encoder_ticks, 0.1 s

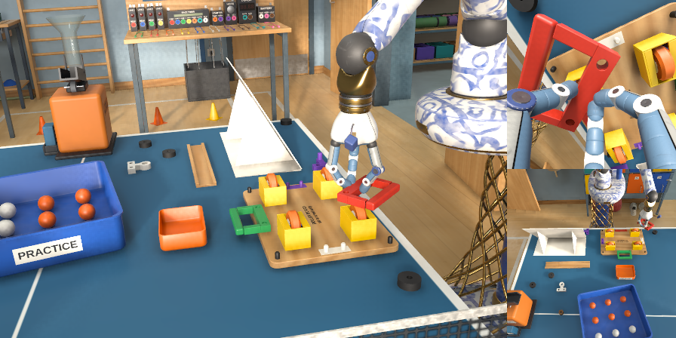R joints -49 49 -21 85 21 50 74, 500 308 151, 0 -1 -100, 60 -80 1, 12, tips 0 -24 146, 7 7 142, -3 7 145. Torso joints 592. Base. Camera 821 1204 566, -13 -92 -37, -99 16 -5
1490,2611,1806,3011,2281,2615,2895,12,0,-24,146,7,7,142,-3,7,145,592,0,0,2048

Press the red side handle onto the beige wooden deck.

1491,2610,1807,3011,2282,2615,2894,34,1,14,120,-23,-14,112,23,-25,112,592,0,0,2048
